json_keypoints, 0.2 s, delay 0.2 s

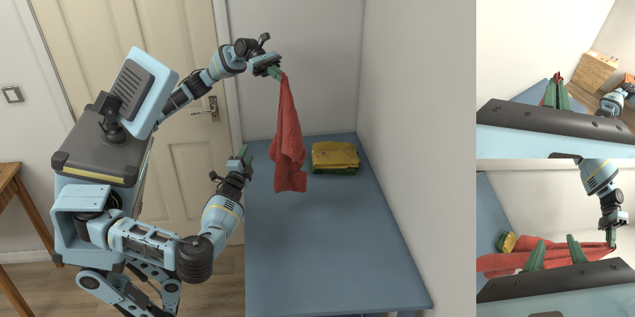R 494 102 337, 33 93 16, -22 -9 97, 43. L 636 180 579, 54 -79 -28, -82 -57 0, 3. Base. Camera 556 -1100 1157, -7 82 -57, 99 1 -11
{"right": {"points": [454.7, -10.1, 318.3, 501.0, 104.4, 306.8, 487.6, 98.9, 367.6]}, "left": {"points": [570.6, 274.6, 612.4, 626.7, 173.4, 578.6, 645.3, 186.3, 578.5]}, "base": [0.0, 0.0, 0.000]}

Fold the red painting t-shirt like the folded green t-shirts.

{"right": {"points": [469.7, -18.8, 283.5, 526.2, 91.6, 282.8, 549.0, 62.5, 333.2]}, "left": {"points": [570.7, 274.8, 611.9, 627.8, 174.3, 578.2, 644.3, 185.6, 578.1]}, "base": [0.1, 0.1, 0.000]}
